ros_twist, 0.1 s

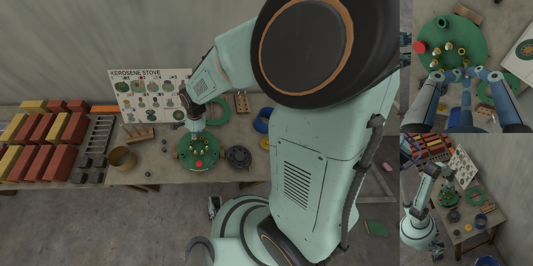R 347 232 154, 1 2 -100, 100 -9 0, 5, tips 0 -10 146, 10 5 146, -9 5 146. Base. Head 0 62. Camera 35 210 747, 46 0 -89, 0 -100 0

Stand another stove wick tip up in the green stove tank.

twist: {linear: {x: 0.001, y: 0.002, z: -0.033}, angular: {x: 0.05, y: 0.00, z: 0.00}}
gripper: {position: 0.000}
thumb: {thumb_x: 0.000, thumb_y: 0.000, thumb_z: 0.000}
index: {index_x: 0.000, index_y: 0.000, index_z: 0.000}
middle: {middle_x: 0.000, middle_y: 0.000, middle_z: 0.000}
cmd_vel: {linear: {x: 0.000, y: 0.000}, angular: {z: 0.00}}
head: {pan: 0.00, tilt: 0.00}
